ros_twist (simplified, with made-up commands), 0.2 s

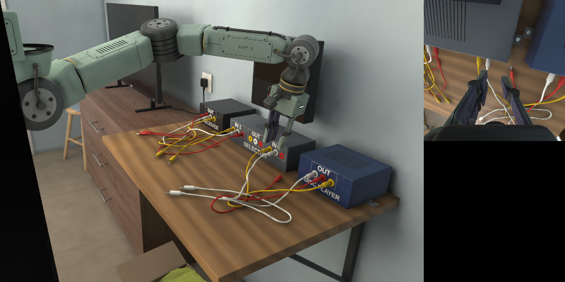R 788 -168 109, 0 23 -97, 12 -97 -23, 28. Base. Camera 148 -783 458, 53 76 -38, 83 -56 2

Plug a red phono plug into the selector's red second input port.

twist: {linear: {x: -0.025, y: -0.115, z: -0.040}, angular: {x: -0.71, y: -0.11, z: 0.66}}
gripper: {position: 0.028}
cmd_vel: {linear: {x: 0.000, y: 0.000}, angular: {z: 0.00}}
